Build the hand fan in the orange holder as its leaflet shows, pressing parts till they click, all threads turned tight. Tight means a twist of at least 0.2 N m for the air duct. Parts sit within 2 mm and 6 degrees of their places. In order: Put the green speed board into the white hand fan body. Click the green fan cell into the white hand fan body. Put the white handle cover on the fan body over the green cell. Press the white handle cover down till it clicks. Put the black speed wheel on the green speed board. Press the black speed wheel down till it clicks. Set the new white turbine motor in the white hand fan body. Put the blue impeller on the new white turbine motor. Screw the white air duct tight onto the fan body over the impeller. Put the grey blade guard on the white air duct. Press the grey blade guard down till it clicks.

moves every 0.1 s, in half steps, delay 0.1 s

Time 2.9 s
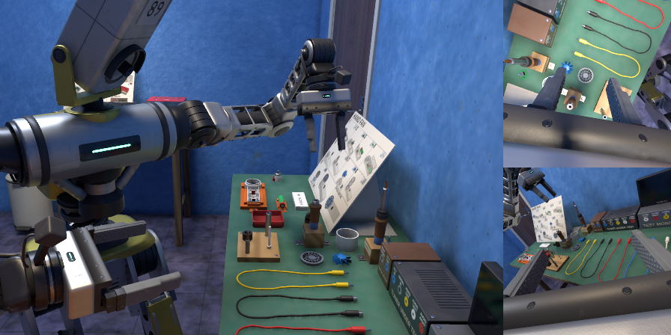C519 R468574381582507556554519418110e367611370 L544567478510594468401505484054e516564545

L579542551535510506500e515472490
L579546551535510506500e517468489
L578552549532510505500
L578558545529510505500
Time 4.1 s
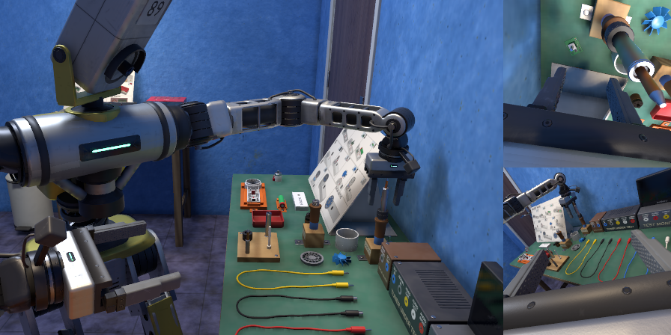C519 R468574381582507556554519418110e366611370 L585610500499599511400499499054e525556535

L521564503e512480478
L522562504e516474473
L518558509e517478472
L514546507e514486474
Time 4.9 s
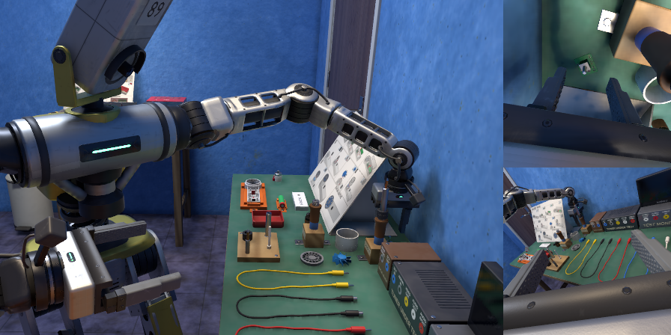C519 R468574381582507556554519418110e366612370 L591628501500599510400500499054e530549526

hold
hold
L503516501500500500465
L507532500e513488472
L507532500
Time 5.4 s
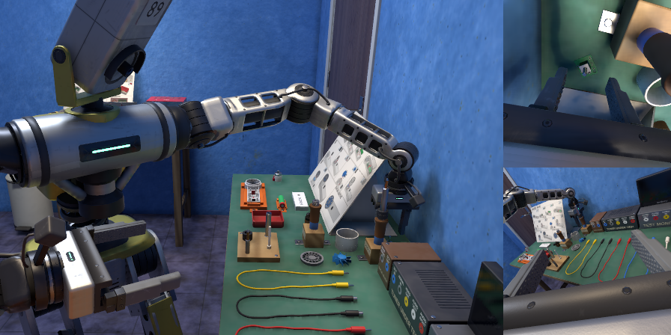C519 R468574381582507556554519418110e366611370 L591630501500599510400500499036e531549526

L504522499
L500512500
L500504500500500500481e504496492
L500502500e505492489
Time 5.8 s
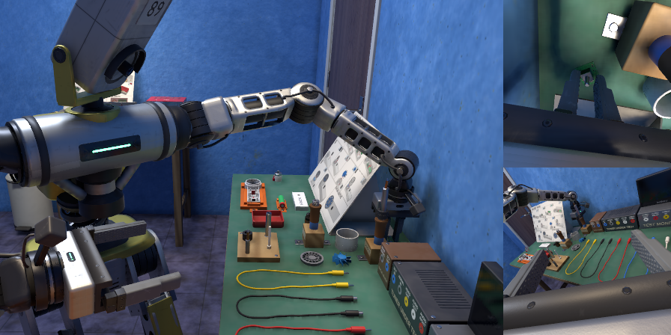C519 R468574381582507556554519418110e366611370 L592635501500599510400500500006e533548521

Le502498496
L500502500
hold
hold
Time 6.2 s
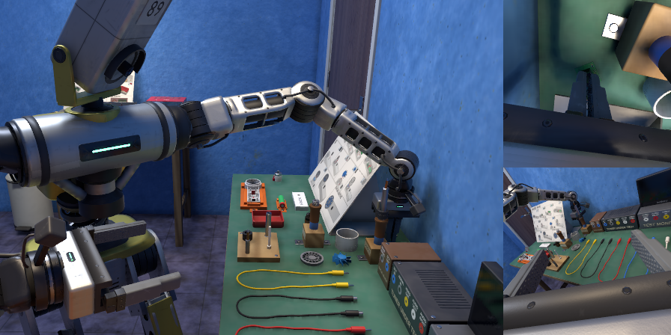C519 R468574381582507556554519418110e366611370 L592635501500599510400500500004e533547521

L494482502
L489462502
L487446502
L486440500
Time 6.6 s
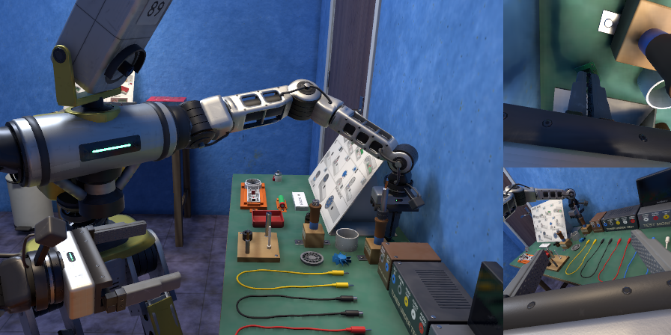C519 R468574381582507556554519418110e366611370 L591629501500599510400500500004e531547524

L482432498
L477424498
L469418497e477552542
L459416496e482582534
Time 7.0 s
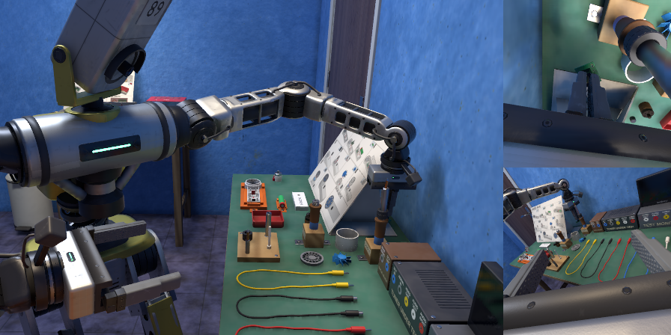C519 R468574381582507556554519418110e366611370 L586613501500599510400500500004e527548533

L452432503501500502500
L447450511
L447460511e481540515
L452472515e478506524
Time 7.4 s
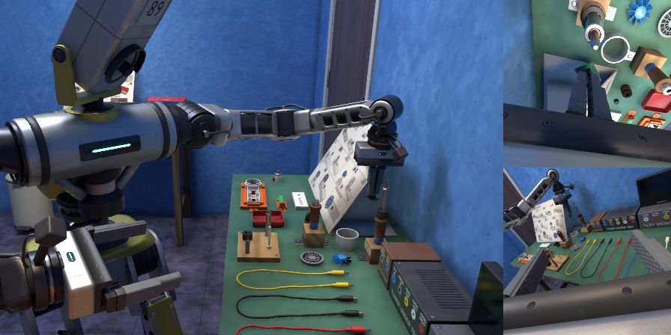C519 R468574381582507556554519418110e366611370 L576600502500599510400500500004e522567538

L458488516e476494528
L462496515e472492530
L462496515e474492527
L461496517e469492530
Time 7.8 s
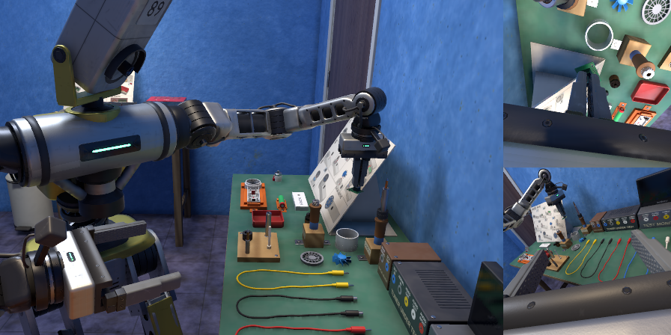C519 R468574381582507556554519418110e366611370 L567597505500599511400500500004e517567544

L445502529e455502537
L426512547e431518548
L418520561500502500500e411522554
L422528566500506500500e402526548
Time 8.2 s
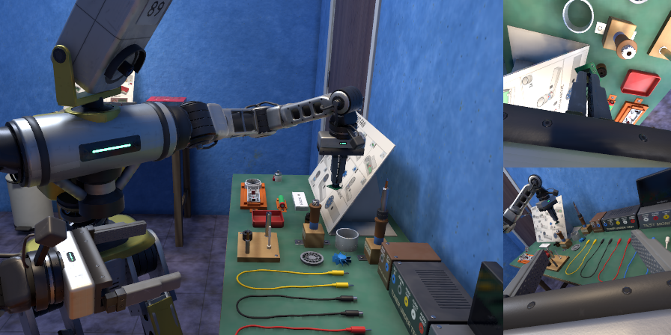C519 R468574381582507556555519418110e366611370 L553598513500599511400500500004e506568552

L427532567501510502500
L432536571499514503500
L435538576498516501500
L438536577500518500500
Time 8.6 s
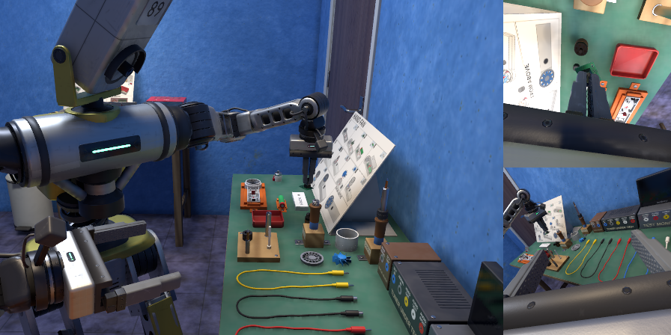C519 R468574381582507556554519418110e366611370 L538605529501599510400500509004e484575561

L442532579503520501500e397524501
L444530582501522502500e404524492
L447528583500524500500e409522486
L448526585500524500500e416516481
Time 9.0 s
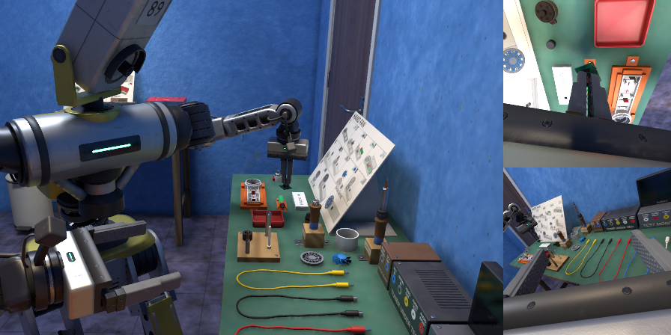C519 R468574381582507556554519418110e366611370 L525613547502599510403500524004e461581561

L447524586500526500500e424512479
L445526584501528502500e430510477
L446528581503530501500e438508476
L447530576502530499500e451516473
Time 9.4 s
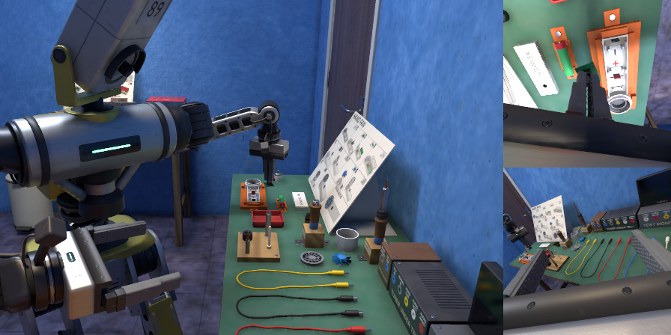C519 R468574381582507556554519418110e366611370 L513618565504599509410500543004e443584557

L452532565500526500500e464528471
L458534549501522502500e473520477
L474524529501514502500e481508486
L491508511
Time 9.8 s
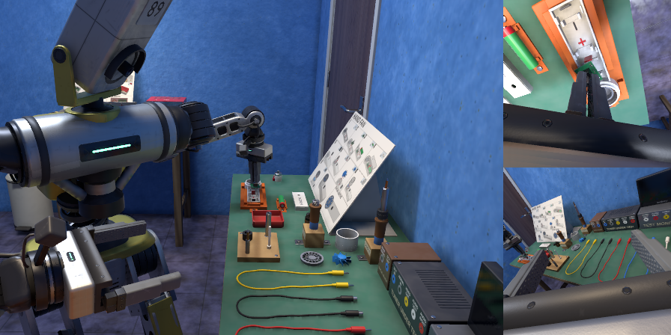C519 R468574381582507556554519418110e366611370 L503625578506599508419500558005e435588551

hold
hold
L499500498500502500500
L499500498500508500500
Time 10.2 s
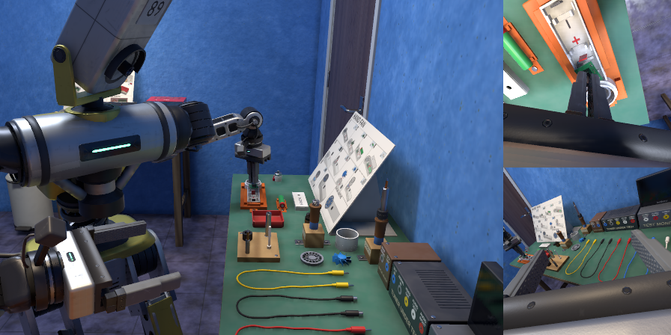C519 R468574381582507556554519418110e366611370 L503626579506599508420500559005e434588551

L501500497500514500500
L501500497502518499500
L500502500503516501500
L500508500500510500500
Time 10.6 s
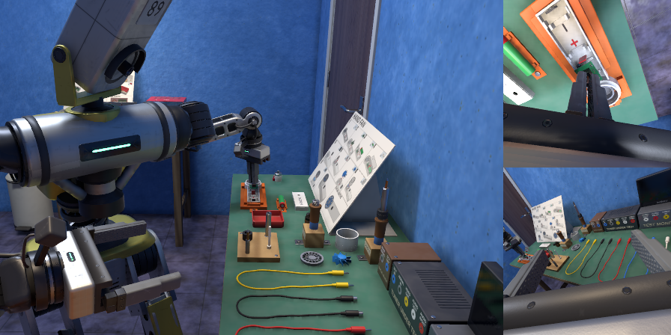C519 R468574381582507556554519418110e366611370 L503626579507599509426499568005e433588551

L500514500500504500500
L500516500
L500514500
L500514500e503516493
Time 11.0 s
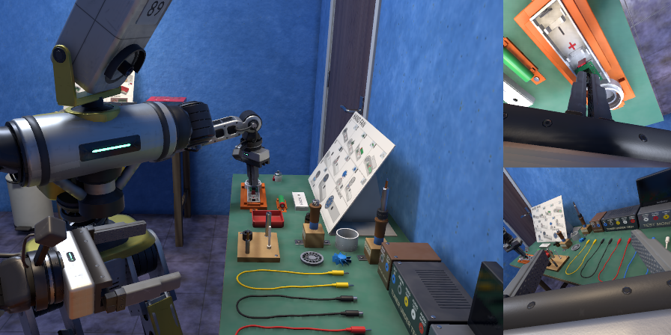C519 R468574381582507556554519418110e366611370 L503629579507599509429499570005e432588550

L500512500e506522491
L500506500
hold
hold
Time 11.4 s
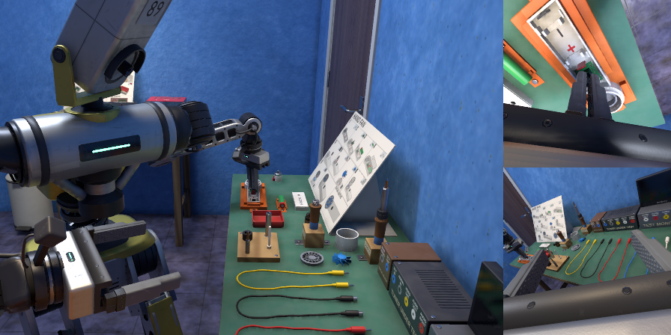C519 R468574381582507556554519418110e366611370 L503630579507599509429499570005e433591549

L500504500500500500511
hold
hold
hold
L500490500
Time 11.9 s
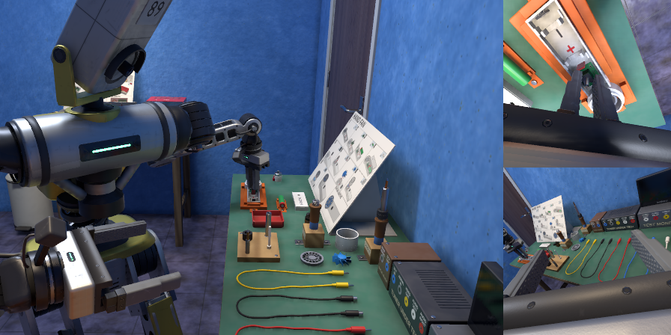C519 R468574381582507556554519418110e366611370 L503631579507599509429499570016e433591549

L500472500
L507454496500494500500
L515446490498486501500
L523456485496478501530e532494520
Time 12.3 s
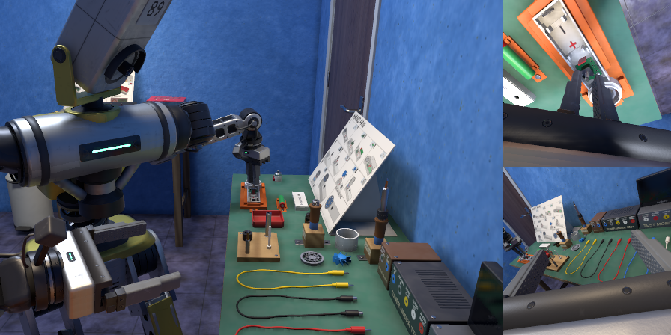C519 R468574381582507556554519418110e366611370 L503627578507599509428499570016e433588550

L528476481496472501500e539506515
L533492478497468502500
L535504477495466503500
L533512478494468502500
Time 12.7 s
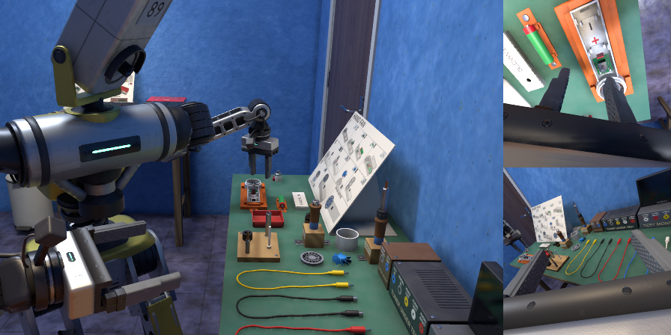C519 R468574381582507556554519418110e367612370 L509619574505600507415500553046e441588554

L532516476496468501500
L532518476496468501500
L533522478496468501500e537524495
L535526477496466501500e538526492
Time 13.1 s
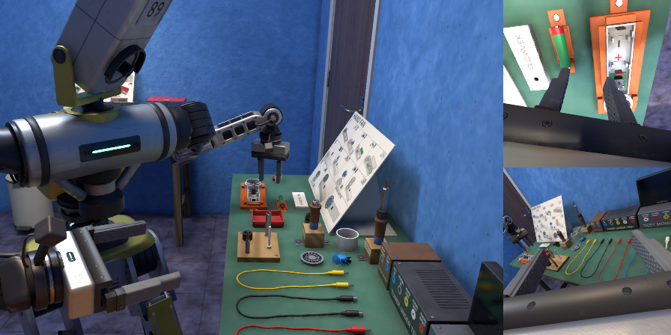C519 R468574381582507556554519418110e366612370 L517622569502600504405501530046e449592555

L535528477496466501500e535524491
L530526480496472501500e531520492
L522522483497478502500e522516493
L512516489498486501500e514512496
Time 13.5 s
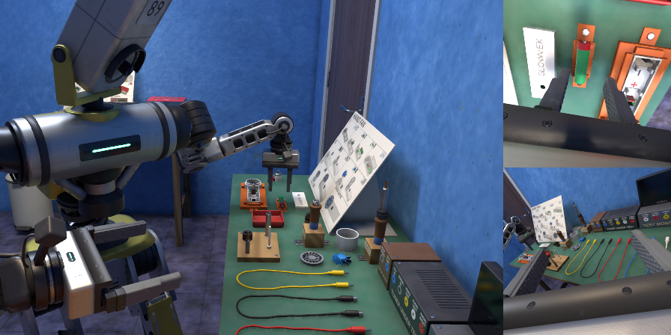C519 R468574381582507556554519418110e366611370 L524628564500600501400500506046e457597553

L505508497
hold
hold
hold
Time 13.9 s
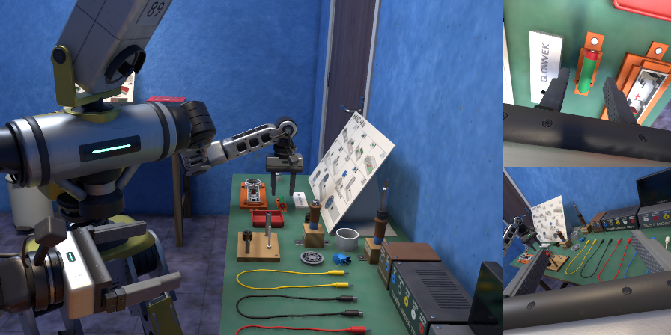C519 R468574381582507556554519418110e367612370 L526630563500600500400500500046e458598552

hold
hold
L498500501
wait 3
L500516500500500500486
L500530500
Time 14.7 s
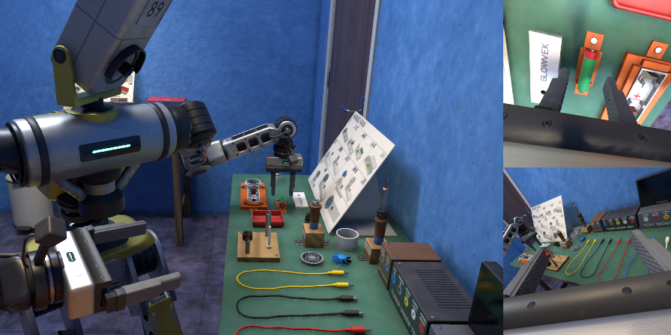C519 R468574381582507556554519418110e366611370 L525630563500600500400500500046e458598552

L501530502
L500522500
L500512500
L500504500500500500480
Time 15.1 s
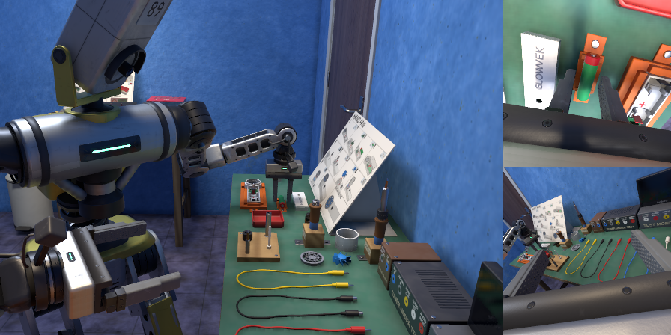C519 R468574381582507556554519418110e366611370 L526636563500600500400500500032e457600551

L500502500
L500502500
hold
L500504500500500500493
L500504500500500500504
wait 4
L500488500
L497472499500498500500
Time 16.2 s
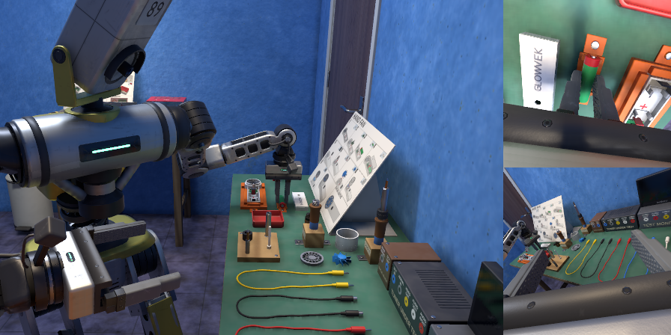C519 R468574381582507556554519418110e366612370 L525636563500600500400500500017e457600551

L482458502500490500500
L464452507500480500500e471476510
L452458508498472501500e458478506
L445466508498470501500e459492496
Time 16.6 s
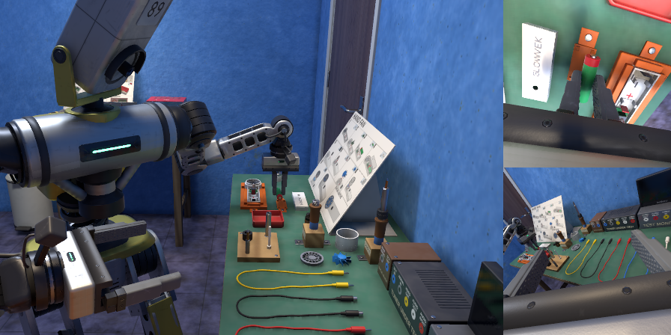C519 R468574381582507556554519418110e366611370 L522628564500600500400500492017e454597553

L444478506498470501500e456496491
L445490508500468500500e447484492
L448508508500470500500e445490486
L452522508500468500500e456508477
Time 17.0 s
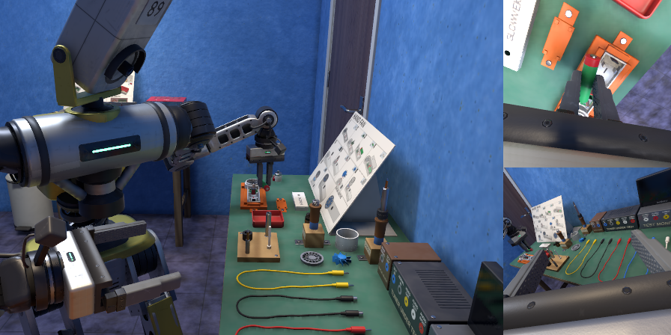C519 R468574381582507556554519418110e366611370 L510623565500600500405500469017e444594552

L472520504498444501500e482524476
L491508501498418501500e499516488
L500504500501408502500e502506496
L500502500501406502500e500502500
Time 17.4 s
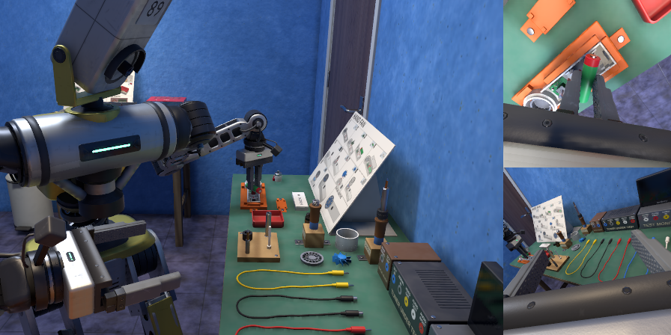C519 R468574381582507556554519418110e366611370 L503626566500600499426499433017e438597547

L500502500500406500500e501504497
L500502500500404500500e497496502
L500504500501404502500
L500504500501406502500e500500500
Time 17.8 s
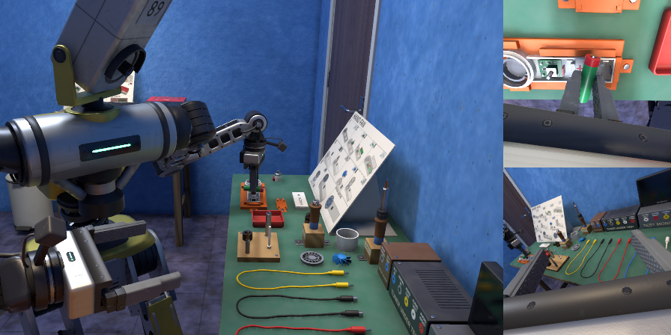C519 R468574381582507556554519418110e366611370 L503627566500600499489499401017e438597547

L502502499500406500500
L500502500500404500500e497498499
L500502500500404500500
L500502500500404500500e497500499
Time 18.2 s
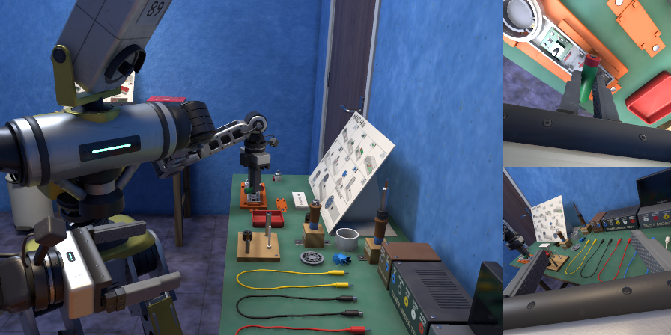C519 R468574381582507556554519418110e366611370 L503628566500600499557500418017e438598547

L500504500500404500500e497498499
L500502500501408502500e497496502
L500502500500426500500
L500502500500448500500
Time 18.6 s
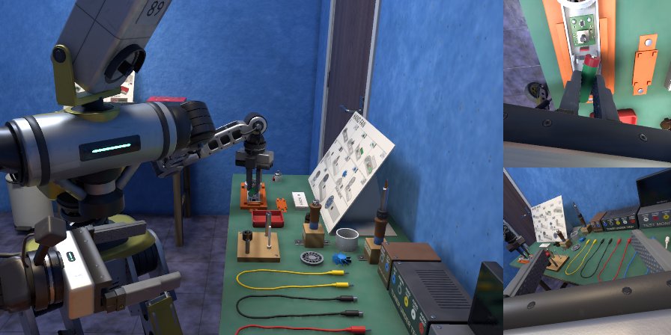C519 R468574381582507556554519418110e366611370 L503628566500600500597500476017e438598547

L500500500500470500500
hold
hold
hold
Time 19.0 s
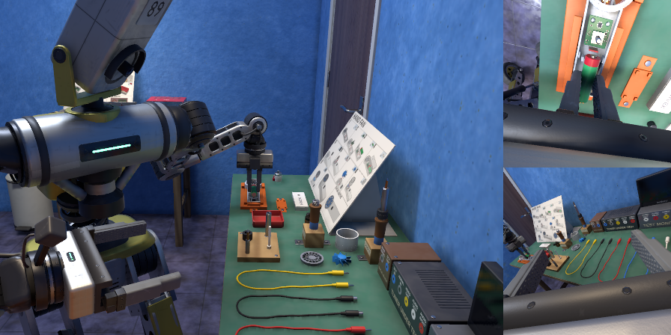C519 R468574381582507556554519418110e366611370 L503628566500600500600500501017e439600546

L499508498
L499516498
L500518500
L500516500
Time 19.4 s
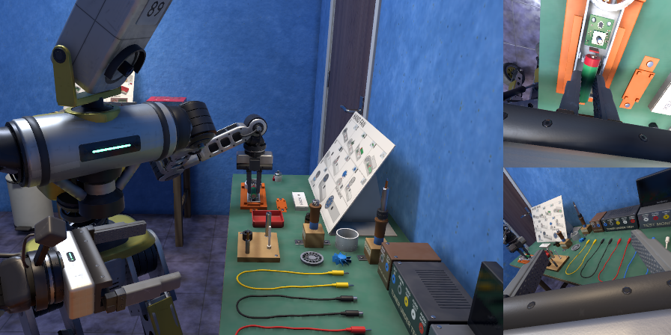C519 R468574381582507556554519418110e366611370 L503630566500600500600500501017e438600545

L500514500
L500518500
L500522500498500501500
L500520500
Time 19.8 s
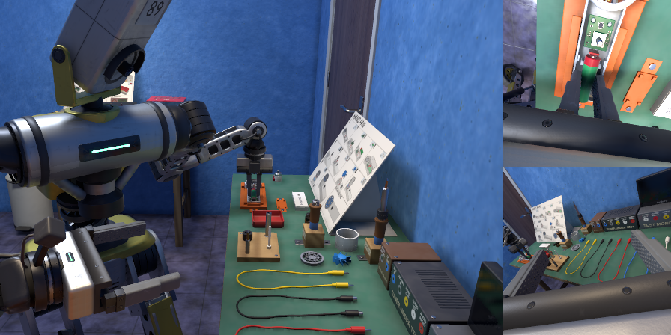C519 R468574381582507556554519418110e366611370 L503632566500600500600500501017e438601545

L500518500
hold
hold
R504508499493504507460 L500510500
R505516497487510516460 L500502500498500501510
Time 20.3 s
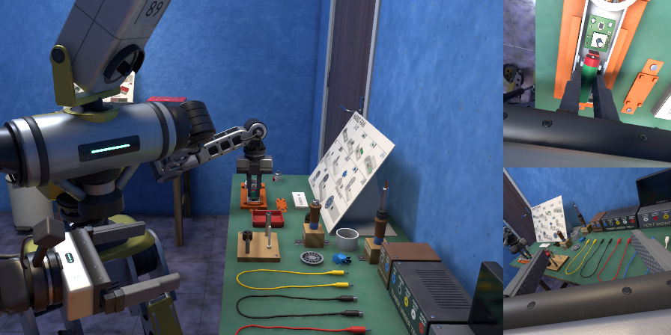C519 R468575381582507556554519418110e366611370 L503633566500600500600500501017e438601544

R504522492483514521477 L500500500
R503526491482514524500 L500498500500500500500
R504526488481516525500 L499484498
R502528489479516526500 L498470501
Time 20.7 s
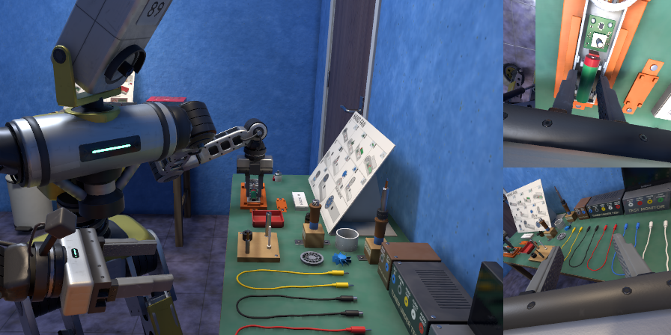C519 R469579380585525547544516412066e364606365 L503633566500600499600500501027e438601545

R501528487479516526500 L492458510
R501526487481516525500 L483450518
R501526487481516525500 L478446524e489462519
R501526487479514523500 L476446528e483452521
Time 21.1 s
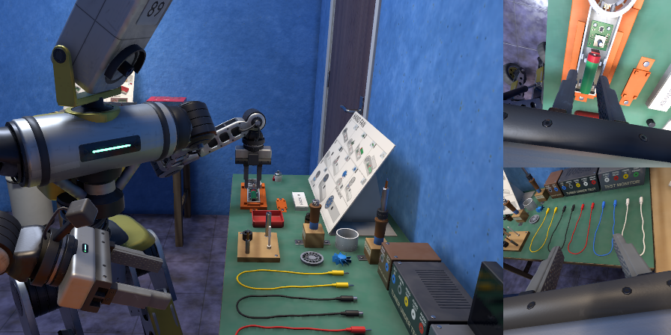C519 R469585377582548531530509405066e364599359 L501624568500600500600500501027e438597547

R501522490483512521500 L479456526e483458518
R500516493487510516500 L483470518e488472511
R499508496494506509500 L492484510e493486504
hold
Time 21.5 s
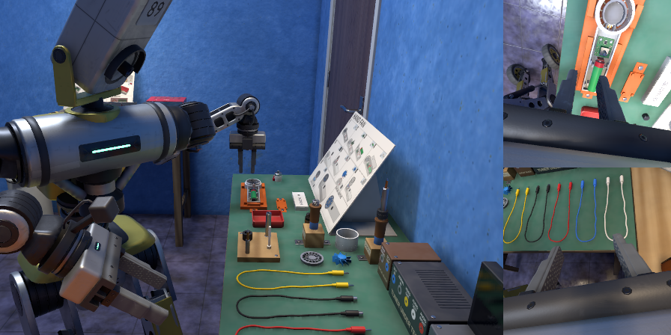C519 R469590375576563516520501402066e368595356 L497615573500600500600500501027e435589551

R500500500500500500500
hold
hold
B496500500
B490500500
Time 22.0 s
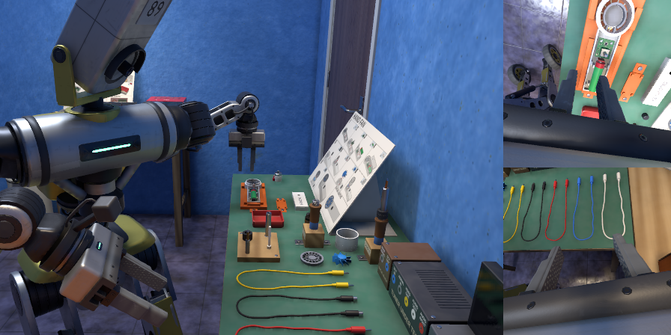C519 R469590374575564515519500402066e369595355 L496614574500600500600500501027e435588551

B484500500
B477500499
B471500498
B465500498
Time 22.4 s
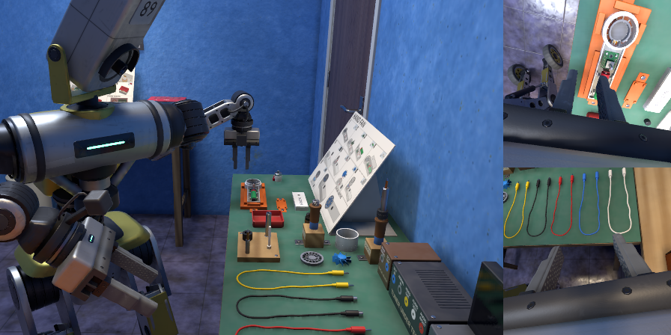C519 R464590380575564515519500402066e364595360 L491614580500600500600500500027e430588556

B459500499
B454500499
B449500498
B445500497
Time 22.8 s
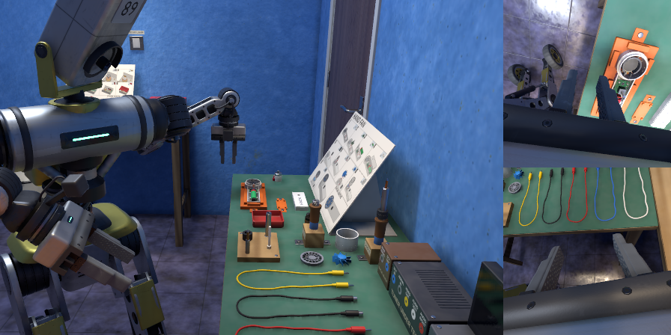C519 R451590394575564515519500402066e352595374 L480614594500600500600500500027e419588569

B441500497
B437500498
B434500498
B432500497
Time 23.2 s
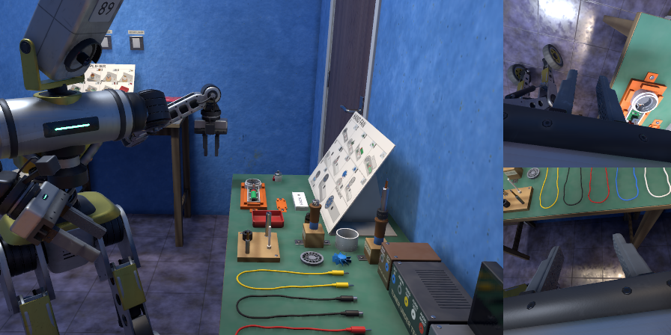C519 R433590414576564514518500402066e335595394 L463614613500600500600500499027e403588589

B430501497
B428501497
B428500497
B428500497
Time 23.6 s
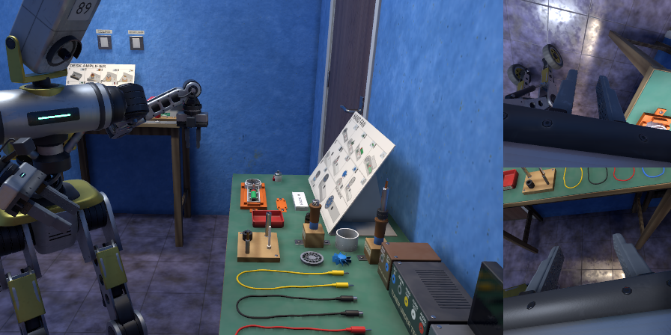C519 R412590438576564513517500401066e314595418 L444614637500600500600500498027e384588612

B429500498
B431500498
B432500497
B434500497
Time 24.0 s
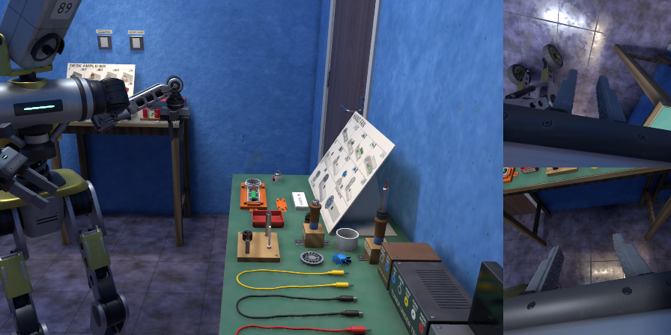C519 R392590462576564513516500401066e293595443 L425614660500600500600500497027e365588636

B438500498
B442500498
B446500498
B450500498
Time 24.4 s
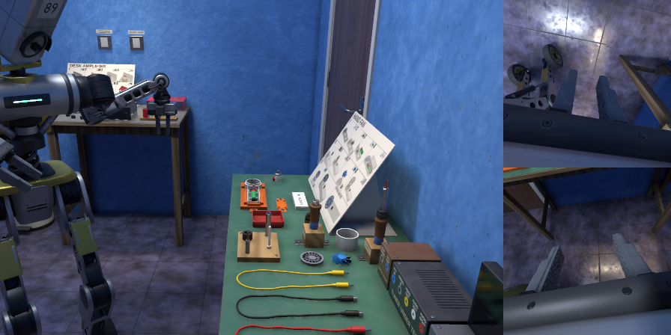C519 R374590482576564512515500401066e275595465 L409614680500600500600500497027e348588658

B455500498
B460500498
B466500499
B472500499
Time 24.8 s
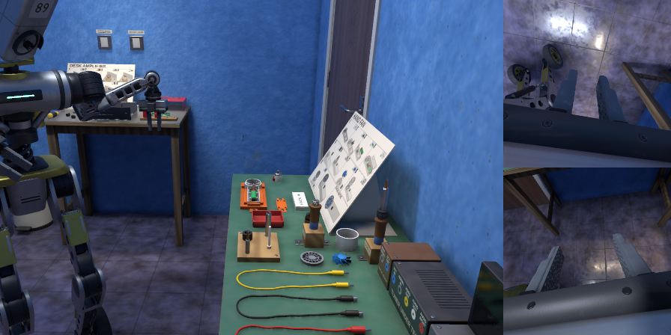C519 R361590497576564512515500401066e261595481 L397614695500600500600500496027e335588673

B478500499
B485500499
B492500500
B499500501
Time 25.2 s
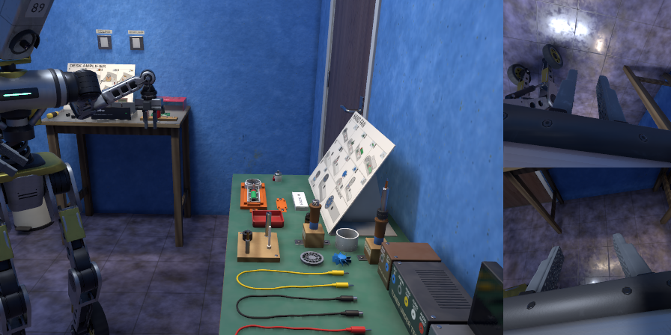C519 R355590504576564511515500401066e254595489 L392614701500600499600500496027e329588681

B506500507
B514501515
B522501525
L500500500 B530501534
